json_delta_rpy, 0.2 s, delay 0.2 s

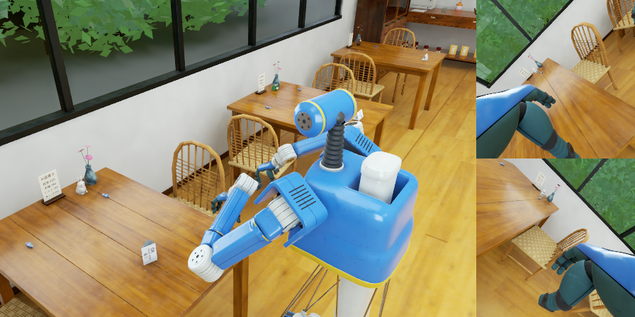R 489 -258 173, 0 0 -100, 100 0 0, 52, tips 15 13 124, 21 80 126, 4 80 125. L 431 93 224, 0 0 -100, -100 0 0, 96, tips 15 12 123, 21 -106 124, 4 -106 125. Base. Camera -416 1094 1235, 54 -68 -49, -78 -62 0

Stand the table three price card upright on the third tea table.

{"base": {"forward": -1.0, "left": 26.9, "turn_left": 0.1}}
